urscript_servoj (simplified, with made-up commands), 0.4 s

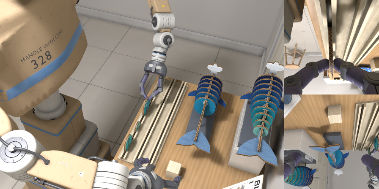R joints 80 25 -74 41 -71 29 -64, 543 -160 208, 11 74 -67, -99 15 0, 89, tips 0 -53 146, 0 53 146. L joints 83 55 -123 103 -19 18 -40, 349 194 87, 4 -70 -71, 100 6 0, 1, tips 0 9 146, 0 -9 146. Torso joints 565. Base. Camera 678 -601 1007, -28 63 -73, 91 41 0
right: servoj([1.4034, 0.4372, -1.2952, 0.7155, -1.2326, 0.5143, -1.1115])
right: rq_move(74)
right: set_thumb([0.000, -0.053, 0.146])
right: set_index([0.000, 0.053, 0.146])
left: servoj([1.4446, 0.9590, -2.1460, 1.7948, -0.3258, 0.3070, -0.7052])
left: rq_move(253)
left: set_thumb([0.000, 0.009, 0.146])
left: set_index([0.000, -0.009, 0.146])
set_torso([0.565])
set_base([0.000, 0.000, 0.0000])

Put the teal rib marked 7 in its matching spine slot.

right: set_thumb([0.000, -0.054, 0.146])
left: servoj([1.4964, 1.0226, -2.0986, 1.9074, -0.3588, 0.1963, -0.5689])
left: rq_move(255)
left: set_thumb([0.000, -0.003, 0.139])
left: set_index([0.000, 0.009, 0.137])
set_base([0.000, 0.000, -0.0001])
